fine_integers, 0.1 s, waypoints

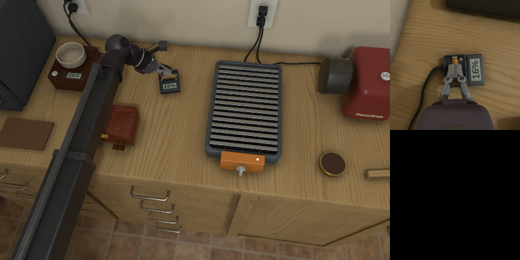R 206 983 36, 65 17 -74, 26 -97 0, 0. Camera 407 356 852, -9 46 -88, 99 14 -3
20632,98255,3614,-28225,-3664,-10902,0

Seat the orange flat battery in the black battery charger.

20514,98242,4493,-27773,-3619,-11865,39
